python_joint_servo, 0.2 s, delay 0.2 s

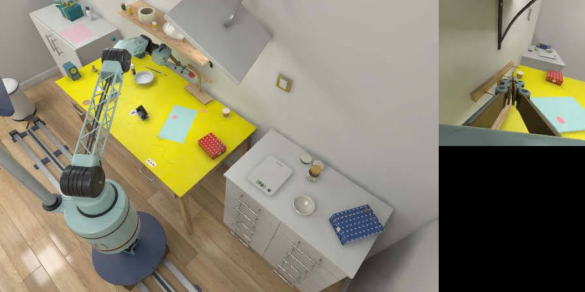R joints -3 72 47 119 -97 125, 998 -241 206, -28 -89 -36, -95 30 -1, 0. Torso joints 76. Base. Camera -473 -660 1445, 58 7 -81, 14 -99 1
arm.servo_j([-0.056, 1.250, 0.825, 2.069, -1.685, 2.180])
arm.gripper.move(0.000)
torso.move(0.076)
base.move(0.000, 0.000, 0.000)

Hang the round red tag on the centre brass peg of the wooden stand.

arm.servo_j([-0.053, 1.261, 0.805, 2.054, -1.683, 2.169])
